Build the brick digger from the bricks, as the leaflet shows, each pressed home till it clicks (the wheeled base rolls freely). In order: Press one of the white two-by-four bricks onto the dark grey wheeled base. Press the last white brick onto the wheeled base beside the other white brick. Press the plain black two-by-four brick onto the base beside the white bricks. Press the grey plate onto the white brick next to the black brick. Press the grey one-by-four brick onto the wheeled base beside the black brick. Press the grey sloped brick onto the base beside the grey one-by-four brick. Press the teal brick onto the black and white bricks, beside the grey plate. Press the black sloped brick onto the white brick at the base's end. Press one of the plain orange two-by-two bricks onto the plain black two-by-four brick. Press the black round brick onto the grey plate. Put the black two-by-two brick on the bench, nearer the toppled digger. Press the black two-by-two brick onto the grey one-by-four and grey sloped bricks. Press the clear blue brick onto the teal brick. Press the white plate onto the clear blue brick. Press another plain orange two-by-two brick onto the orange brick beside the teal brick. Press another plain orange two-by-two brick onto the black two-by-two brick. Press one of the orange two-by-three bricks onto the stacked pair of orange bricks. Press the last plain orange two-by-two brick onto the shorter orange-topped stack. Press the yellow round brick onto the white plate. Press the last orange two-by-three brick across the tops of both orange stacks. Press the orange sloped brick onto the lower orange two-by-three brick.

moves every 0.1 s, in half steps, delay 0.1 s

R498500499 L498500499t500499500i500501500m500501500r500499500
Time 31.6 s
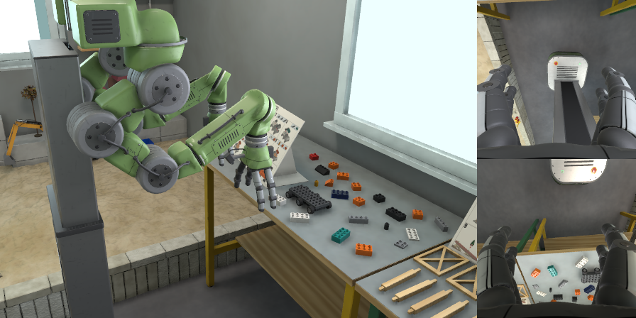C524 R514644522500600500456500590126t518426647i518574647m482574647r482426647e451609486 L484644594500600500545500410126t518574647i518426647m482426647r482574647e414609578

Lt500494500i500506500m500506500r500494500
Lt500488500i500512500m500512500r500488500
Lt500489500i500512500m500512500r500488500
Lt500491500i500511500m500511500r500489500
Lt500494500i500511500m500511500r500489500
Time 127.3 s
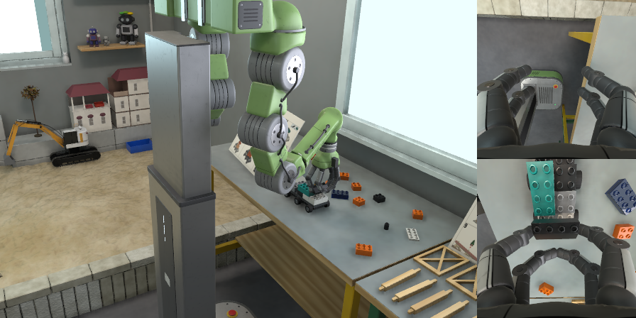C524 R577675592500600500587500550056t518463646i518536646m482506640r482495639e529636536 L444679701500600500586500551072t518544647i518456646m482457647r482543647e472621630

R497508501502498501500i499455482
R500516500i499455482
R500518500i499455482
R498516499i498455482
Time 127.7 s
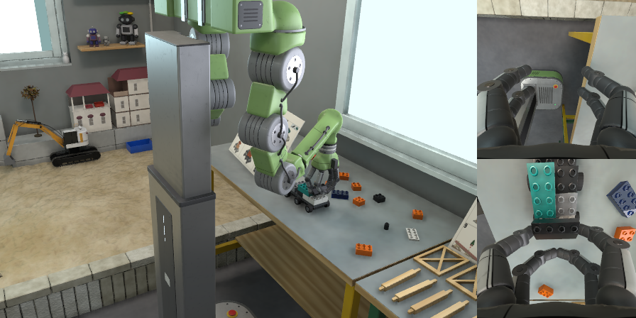C524 R577677592500600501586500551056t518463646i518536646m482506640r482495639e529636536 L444679701500600500586500551072t518544647i518456646m482457647r482543647e472621630

R498512499i498455482
Ri498455482
R499504497i498455482
R499504497i498455482
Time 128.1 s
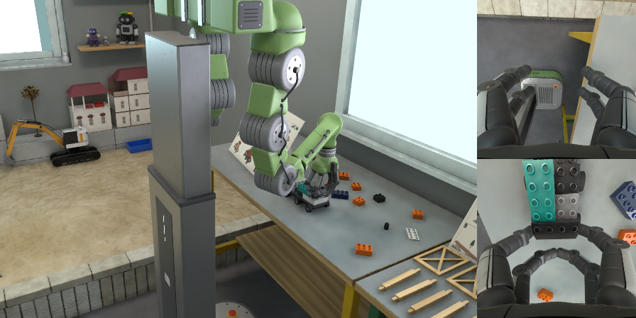C524 R577680592500600501586500551056t518463646i518536646m482506640r482495639e529637535 L444679701500600500586500551072t518544647i518456646m482457647r482543647e472621630

R499510497i498455482
R497518496i498455482
R497526494t501532490i498455483
R496534491i498455483
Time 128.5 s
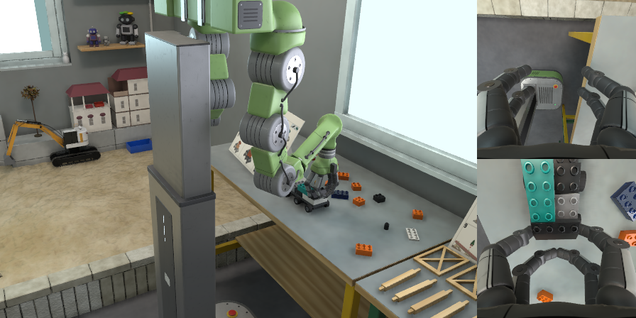C524 R577681593500600501586500551056t518463646i518536646m482506640r482495639e529638535 L444679701500600500586500551072t518544647i518456646m482457647r482543647e472621630

R497534489
R497530489
hold
hold
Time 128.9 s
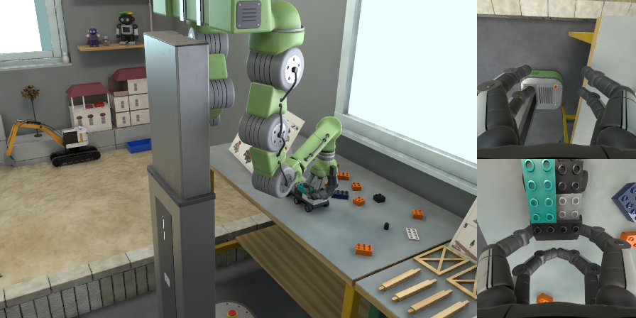C524 R576683592500600503586498551056t519465645i518537646m482506640r482495639e528638534 L444679701500600500586500551072t518544647i518456646m482457647r482543647e472621630

hold
hold
R498514495t500516497i500475495m500493497r500507497 L500478509
R498502499t499500500i500499501m500499500r500501500 L498454521
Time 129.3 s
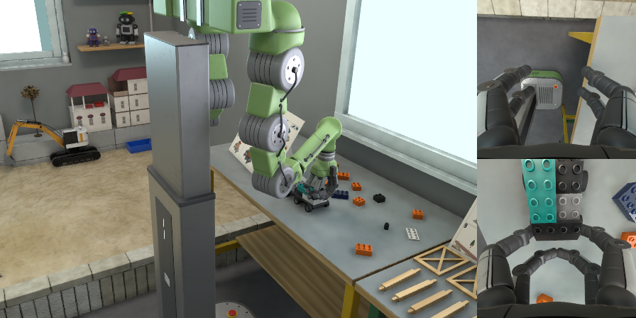C524 R576683592500600503586498551056t519465645i518537646m482506640r482495640e528638534 L444679701500600500586500551072t518544647i518456646m482457647r482543647e472621630

R498500499t500499500i500500501m500501500r500499500 L496430534
Rt500498500i500501500m500501500r500499500 L493420539
R499500497t500499500i500501500m500502500r500498500 L493428535
R499494497t500498500i500501500m500502500r500498500 L493446526
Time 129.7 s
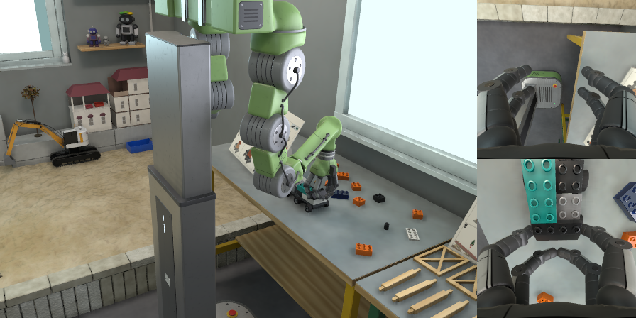C524 R576683592499600501586500551062t519462646i518540647m482508640r482493640e528638534 L443665709500600500586500551072t518544647i518456646m482457647r482543647e469616636

R504478497500490500500t500491501i500507500m500516504r500483504 L494472511
R509460496500474500500t500489501i500512500m500529506r500471506
R529450492500446500500t500492501i500509500m500530505r500469505 L499498497
R550450490500422500500t500499500i500503500m500522502r500478502
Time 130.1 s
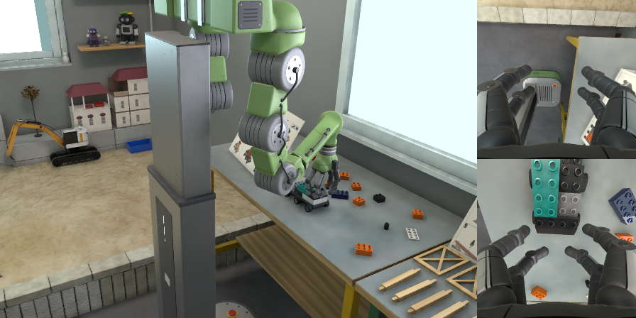C524 R578677592500600501579500561079t519453647i518548647m482527645r482474645e529637536 L442660711500600500586500551072t518544647i518456646m482457647r482543647e468612640

R579454487500406500500t500503500i500498500
R600460482498398499500t500504500i500496500m500506500r500494500
R615466478499396497500i500495500
R622470478501398498500
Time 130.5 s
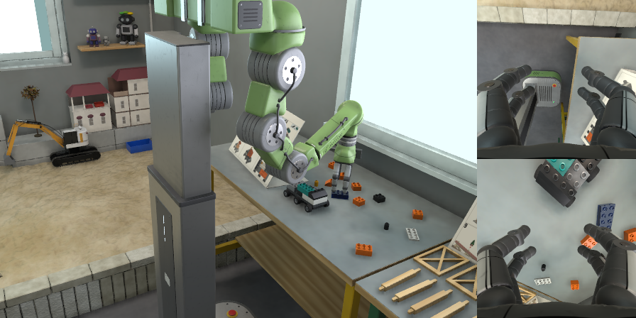C524 R595668589499600500523500597076t519455647i518547647m482543646r482457646e537630542 L442660712500600500586500551072t518544647i518456646m482457647r482543647e468612640

R625474477501398498500
R627476476501398498500
R625480477499398497500
R619482478500398496500
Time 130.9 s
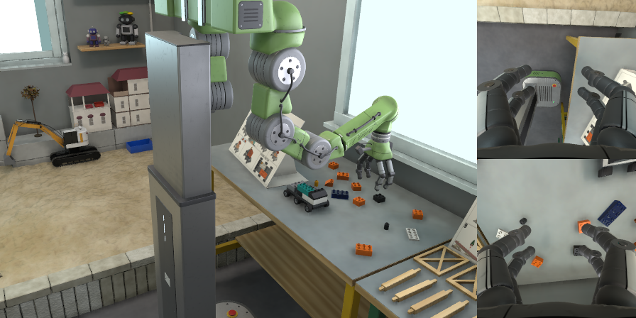C524 R621663585498600500452499588073t519456647i518545647m482544646r482456646e554621548 L442660712500600500586500551072t518544647i518456646m482457647r482543647e468612640

R602486481502402496500 L499498497
R583488484502410496500
R553492489502430496500
R531494493502452496500
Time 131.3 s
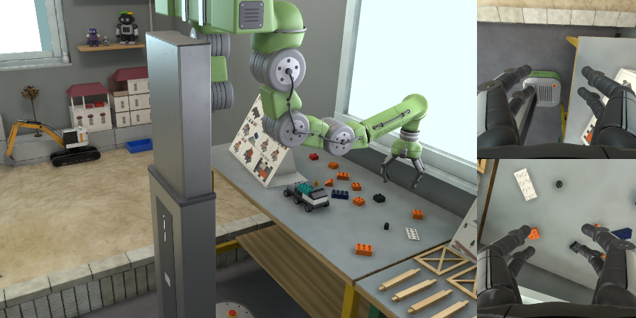C524 R641660581499600500408499539073t519456647i518545647m482544646r482456646e571611551 L443660712500600500586500551072t518544647i518456646m482457647r482543647e468612640

R511498497501474498500
hold
hold
hold
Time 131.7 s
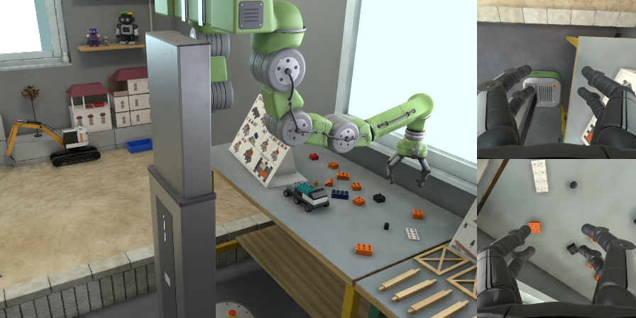C524 R644660581499600500403499523073t519456647i518545647m482544646r482456646e574609551 L442660711500600500586500551072t518544647i518456646m482457647r482543647e468612640

hold
hold
R499504497 L499502497
R499514497e500510500 L499514497e500514500
R499530497e500524500 L499530497e500528500
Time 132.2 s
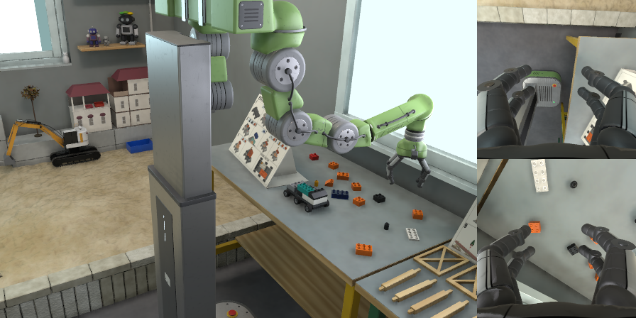C524 R644661581499600500403499523073t519456647i518545647m482544646r482456646e574609551 L442660711500600500586500551072t518544647i518456646m482457647r482543647e468612640

R499544497e500538500 L499544497e501540498
R500546500e500542500 L499546497e500544500
R500544500e500544500 L499544497e500544500
R499542497e500544500 L498542499e500544500
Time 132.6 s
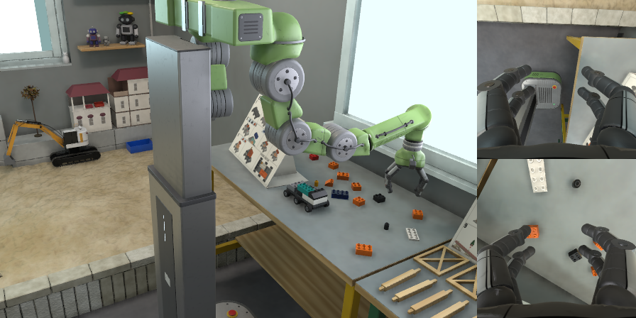C524 R644670581499600500403499524073t519456647i518545647m482544646r482456646e573616551 L442669711500600500586500551072t518544647i518456646m482457647r482543647e468619640

R497542496e500544500 L498542499e500544500
R499540497e500542500 L499540497e500544500
R501538498e502540501 L499538497e500542500
R499538497e502540501 L499538497e500540500
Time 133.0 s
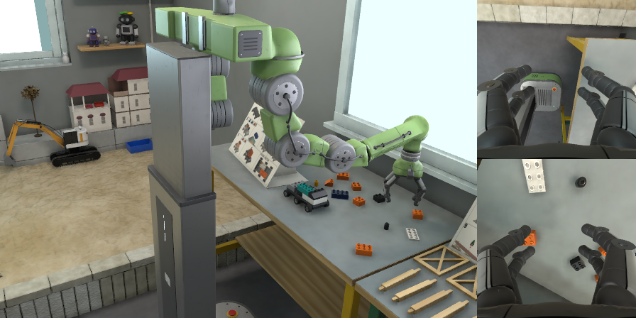C524 R644679581499600500403499524073t519456647i518545647m482544646r482456646e573625551 L442678711500600500586500551072t518544647i518456646m482457647r482543647e468628640

R499530497e500536500 L500530500e499536502
R498516499e502524501 L500516500e499524502
hold
hold
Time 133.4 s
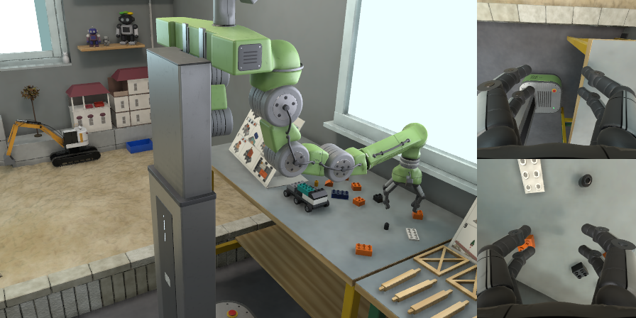C524 R644684581499600500403499523073t519456647i518545647m482544646r482456646e574632551 L443683712500600500586500551072t518544647i518456646m482457647r482543647e468636640

L497500496
hold
R501500498t500502500i500499500m500498500r500502500
R516500504t500505500i500495500m500495500r500505500
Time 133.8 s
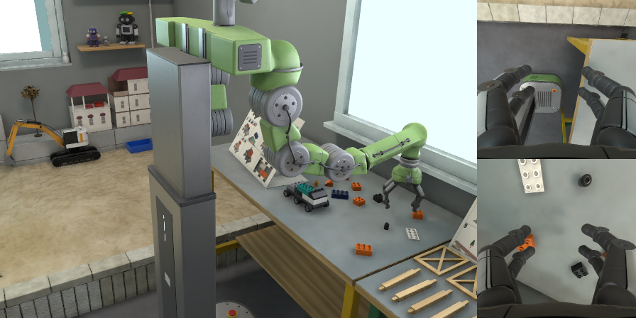C524 R644684581499600500403499523073t519456647i518545647m482544646r482456646e574632551 L442684711500600500586500551072t518544647i518456646m482457647r482543647e468636640

R538500513
R565502527t500505500i500495500m500495500r500505500
R584506534t500505500i500495500m500495500r500505500
R575510530i500495500
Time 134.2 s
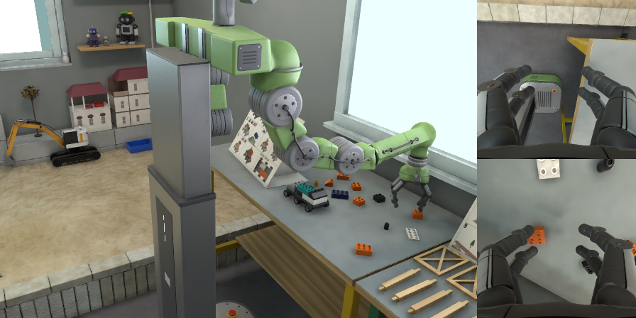C524 R653684585499600500403499523062t519461647i518540647m482538646r482461646e581628555 L442684711500600500586500551072t518544647i518456646m482457647r482543647e468636640

R552516520500500496500t500505499i500492499m500493499r500507499
R525514508t500501500i500499500m500499500r500501500
Ri500499500 L497498496
Ri500501500
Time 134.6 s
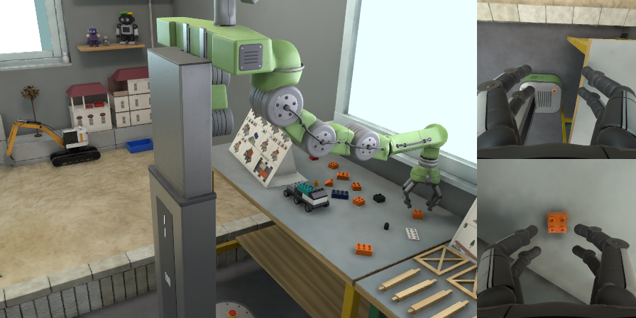C524 R663688589499600499403500523053t519465646i518534646m482534646r482466646e592618560 L443684711500600500586500551072t518544647i518456646m482457647r482543647e468636640

hold
Rt500502500i500498500m500499500r500501500
R499508497t500507500i500493500m500493500r500507500
R497518496502502501500t500512500i500488500m500488500r500512500
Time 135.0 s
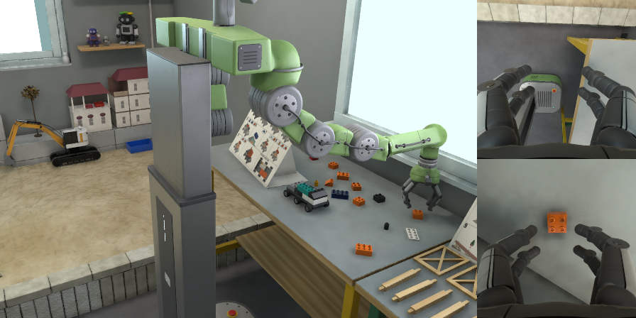C524 R663687589500600499403500523052t519465647i518534646m482535646r482465646e592618559 L442684711500600500586500551072t518544647i518456646m482457647r482543647e468636640

R496522495t500512500i500488500m500488500r500512500
R497520496t500512500i500488500m500488500r500512500
R499514497501500498500t500513500i500488500m500489500r500511500
R498508499t500502499i500496499m500493499
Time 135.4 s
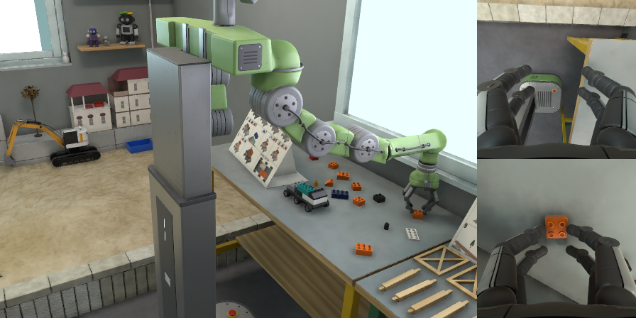C524 R663692589500600500403500524027t519479647i518522647m482521646r482479646e592619559 L442684711500600500586500551072t518544647i518456646m482457647r482543647e468636640

R496508498t500504497i500489496m500495497r500505497
Rm500498498r500502498
Rt500507498m500498499r500502498
hold
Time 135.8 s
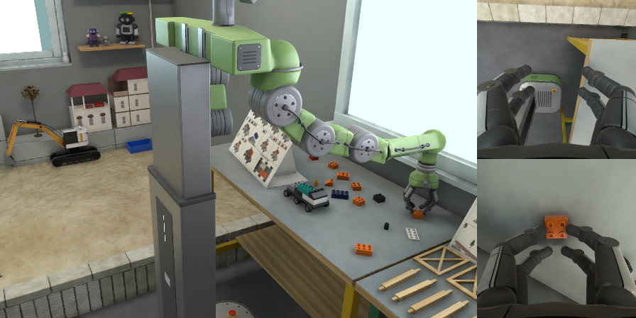C524 R663692589500600500403500524026t519479646i518521646m482514644r482486644e592619559 L442684711500600500586500551072t518544647i518456646m482457647r482543647e468636640

hold
Rt500507498i500489497m500498499r500502499
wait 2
R487494500500506500500
R470480505500516500500
R443468513500524500500t500505498i500493498m500502501r500497501
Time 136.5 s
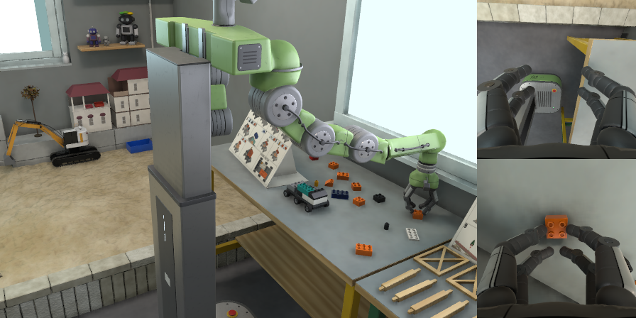C524 R662691589500600500403500526024t519480646i518520646m482512643r482488643e591620559 L442684711500600500586500551072t518544647i518456646m482457647r482543647e468636640

R415462521500528500500t500504500i500496500m500499501r500500501
R390462529502528501500t500504500i500496500m500497500r500502500
R396468527501526503500t500499502i500502503m500502503r500498503
R440482516t500500502i500501503m500500503r500500503
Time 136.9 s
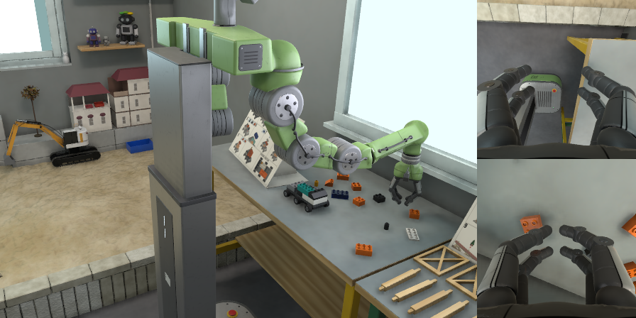C524 R647684593502600501410501543007t519488645i518511644m482512644r482487644e577631558 L442684711500600500586500551072t518544647i518456646m482457647r482543647e468636640

R481494506m500501502
Rt500507497i500489496m500489496r500510496
Rt500517492i500476488m500476488r500523488
Rt500499500i500501500m500501500r500500501
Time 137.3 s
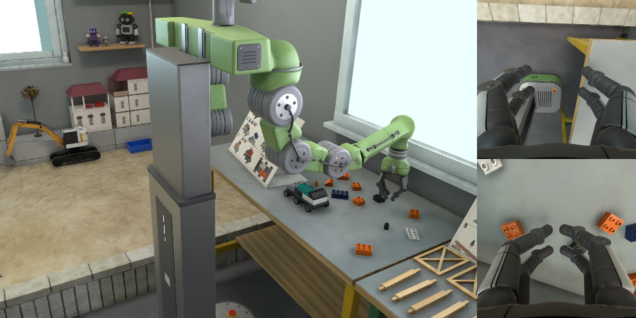C524 R639682596500600500413500549006t519489646i518511646m482511646r482488646e573633558 L442684711500600500586500551072t518544647i518456646m482457647r482543647e468636640

Rm500507503
R502498496t500492503i500510503m500510503r500492503
R522500491500492500500t500490502i500513502m500512502r500489501
R547502484500484500500t500486501i500515501m500515501r500485500
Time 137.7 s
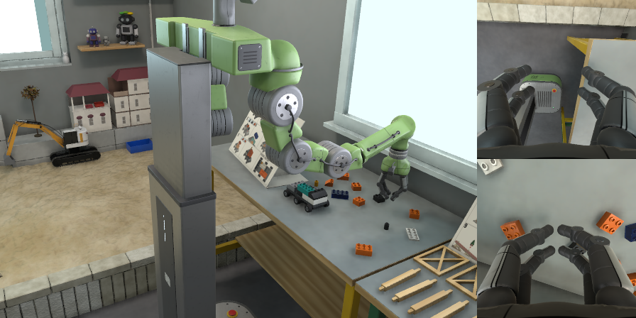C524 R639682596500600500413500549007t519488646i518511646m482511646r482489647e573632558 L442684711500600500586500551072t518544647i518456646m482457647r482543647e468636640

R576506474500478500500t500483500i500518500m500517500r500482500
R590512470501478498500t500485500i500516500m500516500r500483500
R576516474501480498500
R550520481501486498500
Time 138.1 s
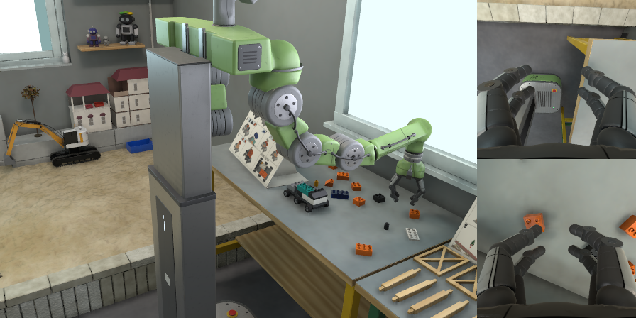C524 R653684592499600500407499536043t519470647i518529647m482529647r482471647e584625559 L443684711500600500586500551072t518544647i518456646m482457647r482543647e468636640

R523512490501492498500
hold
hold
hold
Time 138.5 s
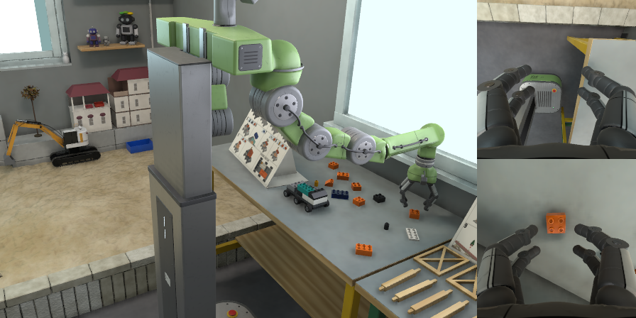C524 R660687589499600500405499530052t519466647i518534647m482534647r482465647e590621559 L443684711500600500586500551072t518544647i518456646m482457647r482543647e468636640

R499512497501500498500t500504500i500497500m500497500r500503500
R499524497t500509500i500491500m500491500r500509500
R498526499t500513500i500488500m500488500r500512500
R498520499t500514500i500488500m500487500r500512500
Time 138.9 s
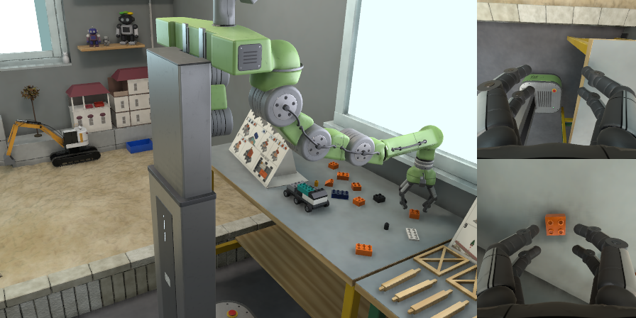C524 R660689589500600500405500530046t519469647i518532647m482532647r482468647e589622559 L442684711500600500586500551072t518544647i518456646m482457647r482543647e468636640

R498514499t500514500i500487500m500487500r500513500
R499508497t500507500i500491500m500488500r500513500
Rt500510495i500485494m500488495r500512495
R496506498t500520490i500470486m500478488r500522488
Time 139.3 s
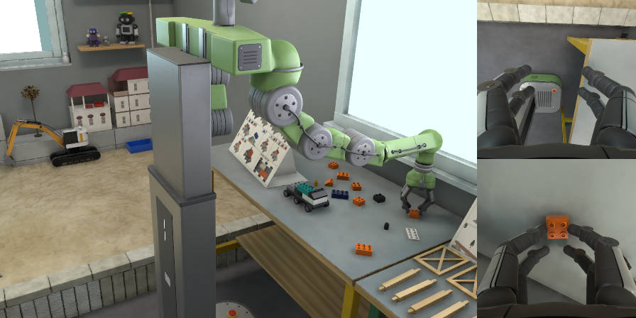C524 R660692590500600500405500530027t519480649i518524648m482517647r482483647e590623559 L442684711500600500586500551072t518544647i518456646m482457647r482543647e468636640

Rt500527486i500462479m500473482r500527483
Rt500527486i500462480m500479487r500521487
Rt500530486i500460479m500479488r500521489
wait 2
R496498498
R484488501500508500500
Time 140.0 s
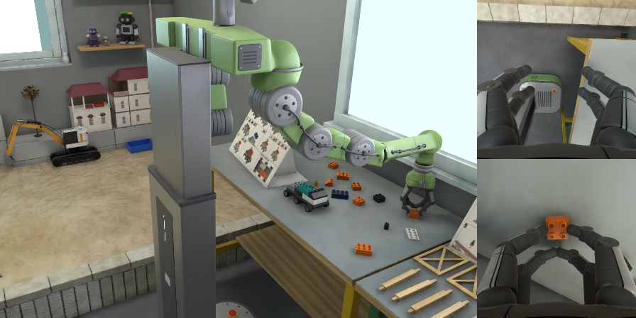C524 R660693590500600500405500530024t519481647i518522646m482505641r482495641e589623559 L442684711500600500586500551072t518544647i518456646m482457647r482543647e468636640

R468474506500516500500
R441464514500522500500
R414460523500526500500
R393462528500528500500
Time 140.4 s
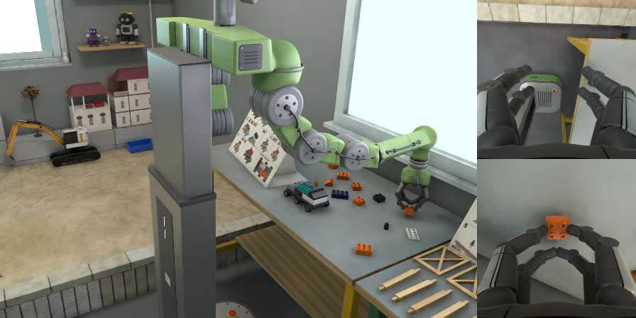C524 R654688591501600500408501539024t519481647i518522647m482505641r482495641e583627558 L443684711500600500586500551072t518544647i518456646m482457647r482543647e468636640

R387462531499526502500
R384466532501524503500
R384468532501522503500
R382472531500522504500
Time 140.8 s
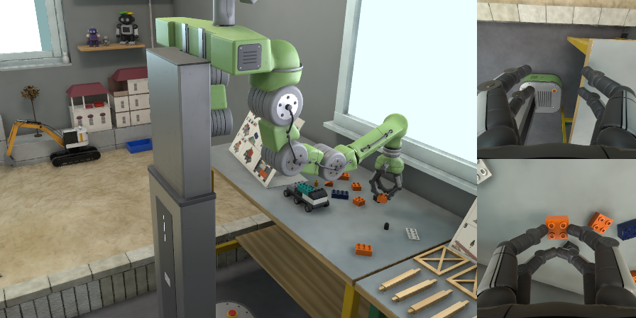C524 R632681598502600500417501555024t519481647i518522647m482505641r482495641e567636557 L442684711500600500586500551072t518544647i518456646m482457647r482543647e468636640

R384472532500522504500
R384474532498522504500
R382474531498524504500
R382476531501524503500
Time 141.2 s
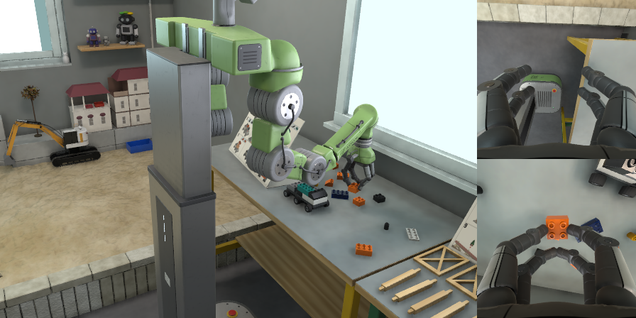C524 R608675605502600500426501568024t519481647i518522647m482505641r482495641e553638556 L442684711500600500586500551072t518544647i518456646m482457647r482543647e468636640

R382480531501524503500
R390488531501526503500
R400496527499528502500
R429512520499522502500
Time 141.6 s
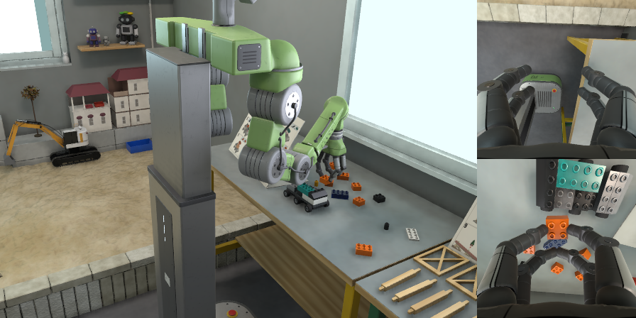C524 R584671611502600501440501580024t519481647i518522647m482505641r482495641e541637553 L442684711500600500586500551072t518544647i518456646m482457647r482543647e468636640

R459524510500514504500
R485518503
R496506500
R499500497
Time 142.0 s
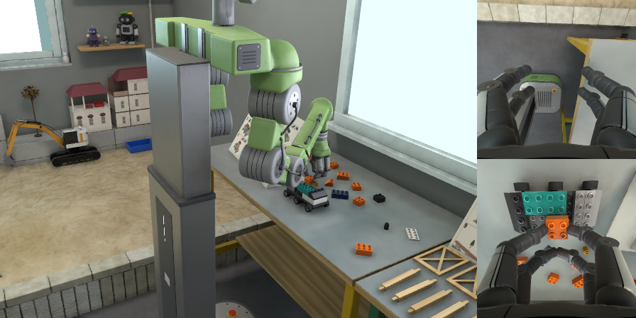C524 R574674615500600500449500586024t519481647i518522647m482505641r482495641e538640552 L442684711500600500586500551072t518544647i518456646m482457647r482543647e468636640

hold
hold
R499500497
R502504496
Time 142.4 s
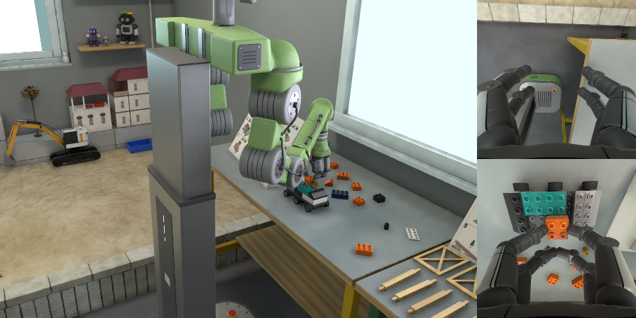C524 R574674614500600500449500586024t519481647i518522647m482505641r482495641e538640552 L442684711500600500586500551072t518544647i518456646m482457647r482543647e468636640

R502510496e499504497
R500514496501500498500e498504495
R498514495e495504493
R498512495e497504494
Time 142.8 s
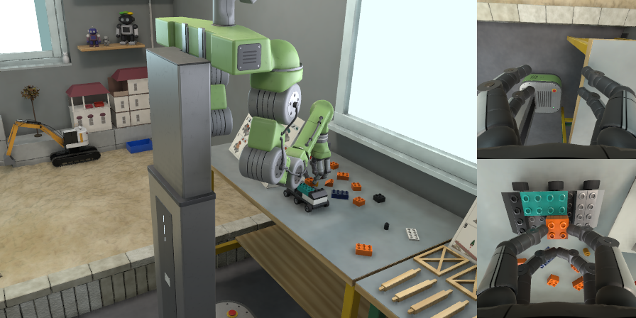C524 R574676614500600500449500586024t519481647i518522647m482505641r482495641e537640552 L442684711500600500586500551072t518544647i518456646m482457647r482543647e468636640

R499508497e501502498
R499506497e500500500
R499504497e501498498
R499504497e501498498
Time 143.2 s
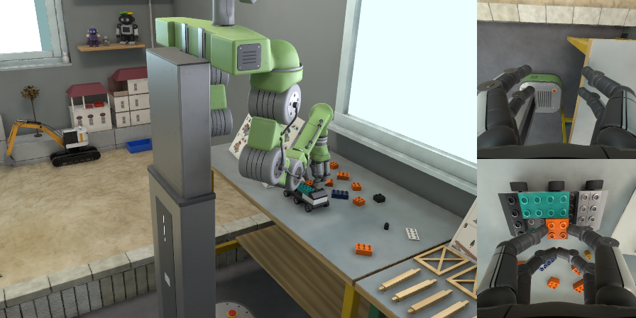C524 R574678614500600500449500586024t519481647i518522647m482505641r482495641e537641551 L442684711500600500586500551072t518544647i518456646m482457647r482543647e468636640

R499508497e499500497
R500510496e499500497
R498510495e499502497
R498512495e499506497
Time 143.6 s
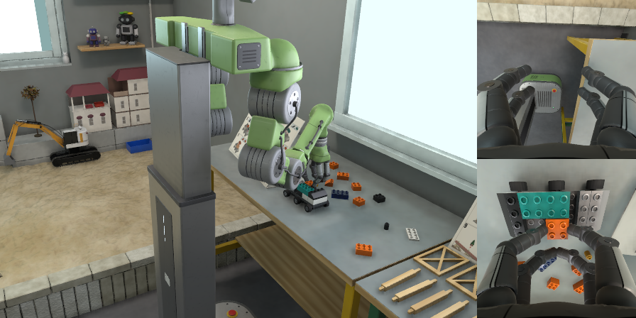C524 R574679614501600501449500586024t519482647i518522646m482505641r482495641e537640551 L442684711500600500586500551072t518544647i518456646m482457647r482543647e468635640

Re499506497
hold
hold
R499506497t500515494i500478492m500489494r500511494
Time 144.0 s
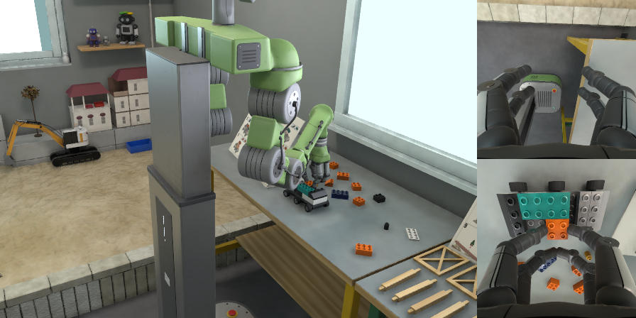C524 R574679614500600501449500586024t519482647i518522646m482505641r482495641e537640550 L442684711500600500586500551072t518544647i518456646m482457647r482543647e468635640

R499500497t500499500i500499500m500499500r500501500
Ri500501500m500501500r500499500
R499500497t500499500i500501500m500501500r500499500
R499498497t500499500i500501500m500501500r500498500
